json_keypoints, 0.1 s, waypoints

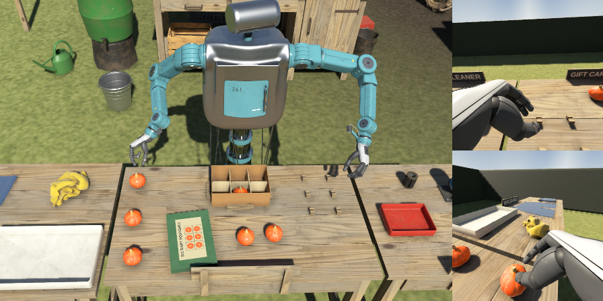R 286 -493 113, 62 1 -79, 3 -100 0, 11, tips 15 29 125, 16 65 126, 6 43 74. L 411 441 167, 21 -58 -79, -94 -34 0, 23, tips 14 -28 124, 21 -66 125, 4 -66 125. Base. Camera 1632 -174 1468, -72 4 -69, 4 100 2
{"right": {"points": [212.2, -494.5, 207.5, 286.0, -477.8, 113.1, 286.8, -508.4, 113.2], "thumb": [15.0, 28.6, 124.8], "index": [15.5, 65.0, 125.8], "middle": [6.2, 43.5, 73.9]}, "left": {"points": [386.2, 510.6, 261.7, 390.8, 433.4, 167.4, 431.5, 448.2, 167.2], "thumb": [13.7, -27.9, 124.3], "index": [20.7, -66.0, 125.1], "middle": [4.2, -66.4, 125.0]}, "base": [0.0, 0.0, 0.000]}

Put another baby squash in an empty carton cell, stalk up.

{"right": {"points": [209.6, -502.9, 204.6, 283.5, -488.0, 110.0, 283.8, -518.3, 110.3], "thumb": [14.5, 28.4, 124.8], "index": [15.4, 64.9, 125.8], "middle": [6.2, 43.6, 73.6]}, "left": {"points": [386.6, 510.2, 262.0, 391.3, 433.6, 167.3, 431.4, 447.8, 167.4], "thumb": [14.3, -28.4, 124.8], "index": [20.8, -65.6, 125.1], "middle": [4.2, -66.0, 124.9]}, "base": [-0.4, -0.6, 0.000]}
